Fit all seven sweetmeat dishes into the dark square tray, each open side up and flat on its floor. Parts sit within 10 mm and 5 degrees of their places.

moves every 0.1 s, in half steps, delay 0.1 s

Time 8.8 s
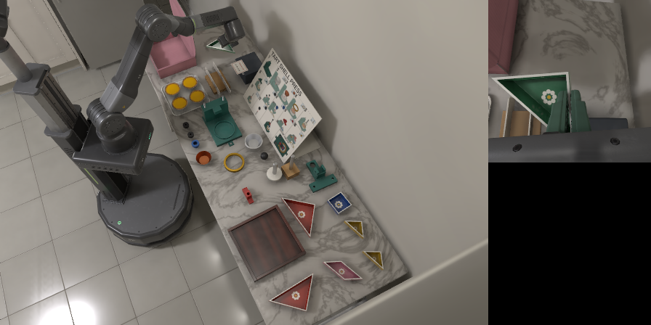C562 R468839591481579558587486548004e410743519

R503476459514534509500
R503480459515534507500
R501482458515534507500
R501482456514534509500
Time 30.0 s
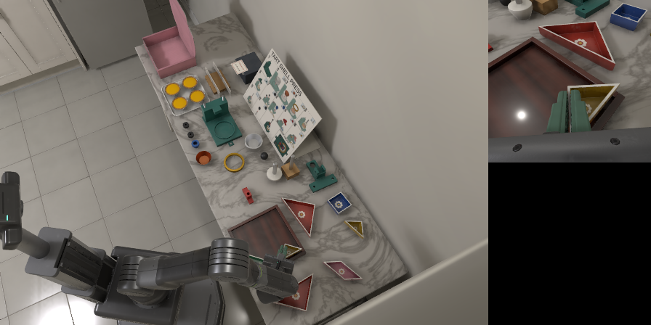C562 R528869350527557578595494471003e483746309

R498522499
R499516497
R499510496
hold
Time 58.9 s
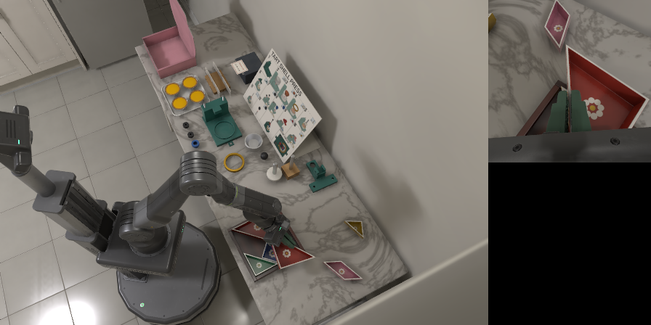C562 R536861351559571463454492411004e461733366

R495496542492538493500
R495498542492538491500
R494502540492536491500
R495506536494536492500
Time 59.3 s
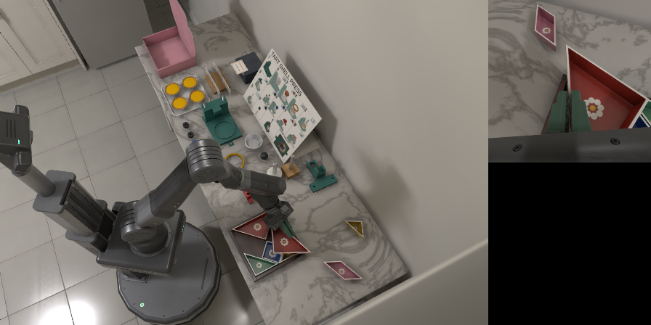C562 R535860362548566441428490431004e466739381

R495510534494534492500
R495518528495528494500
R495524522497520495500
R496520511497512495500
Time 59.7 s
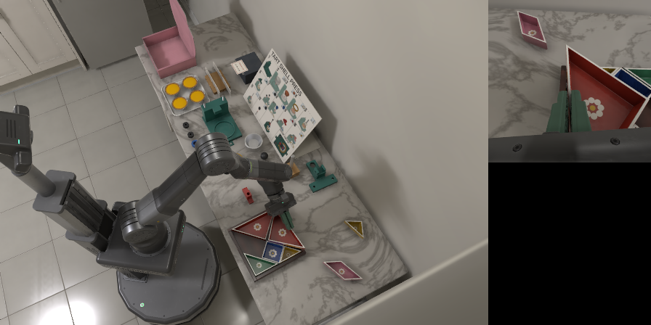C562 R535863368537561430415492448004e471745387

R497510503
R498500499
hold
hold
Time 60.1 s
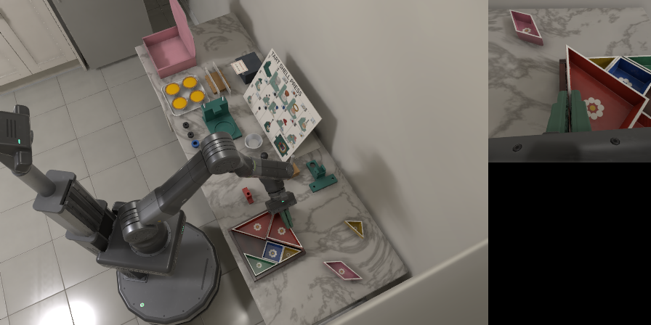C562 R534866370534560427412493453004e473749389

hold
hold
R497498497
R497496495
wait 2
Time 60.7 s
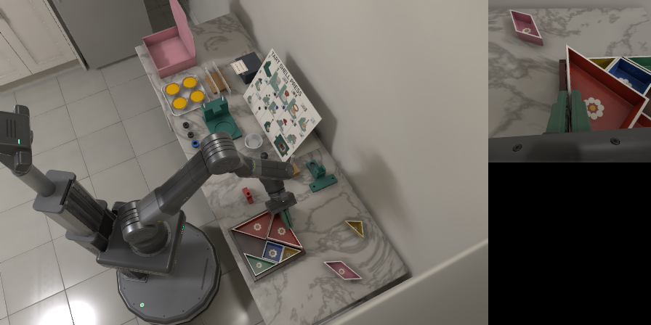C562 R534866370534560428412493453004e473749389

R498498499
R498500499499500502500
R497504501499500504500
R496508501498500506500
R496510499
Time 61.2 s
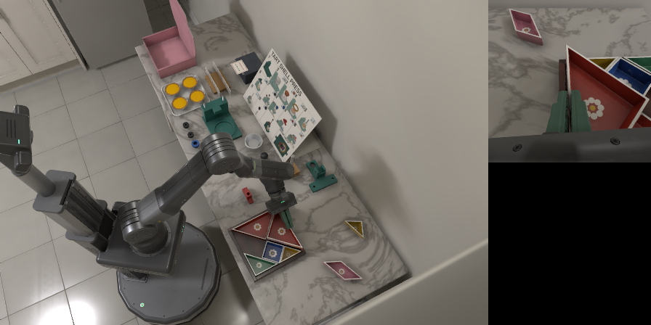C562 R534866370533560427412492453004e474749389

R498512499499500502500
R498518499
R498524499
R499524497
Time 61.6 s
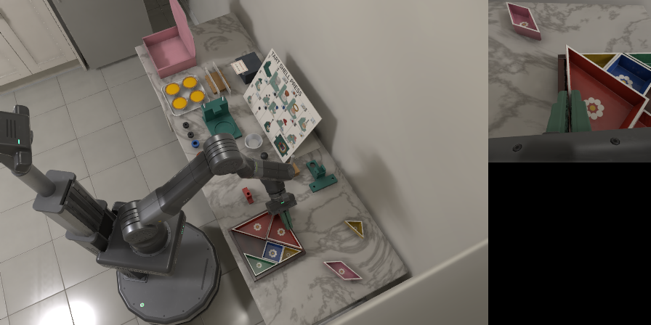C562 R534870370532560427412490453004e475752390

R498520499
R498512499
R498508499
hold
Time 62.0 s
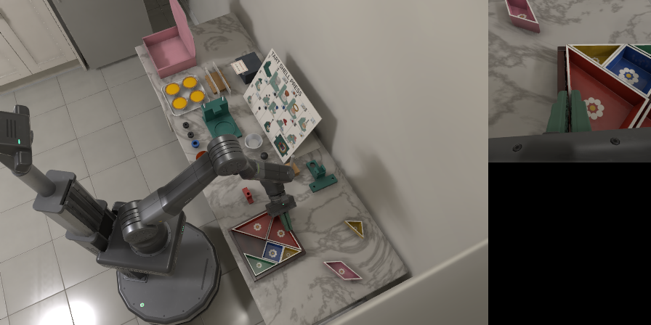C562 R534875370532560427412490453004e478755391

hold
hold
hold
R498500499500500500514
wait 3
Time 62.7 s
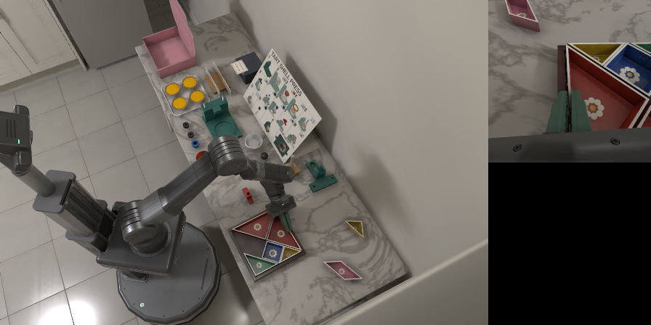C562 R534875370532560427412490453007e478756391

R501494498
R509476499
R523462499501498498500
R557470499503494499500
